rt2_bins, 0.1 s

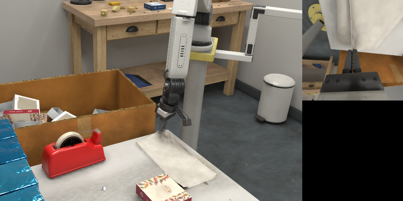R 455 -68 805, -10 -20 -98, 89 -46 0, 2. Camera 1634 124 1497, -88 -18 -44, -22 97 5

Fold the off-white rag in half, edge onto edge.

0 124 131 120 125 130 130 245
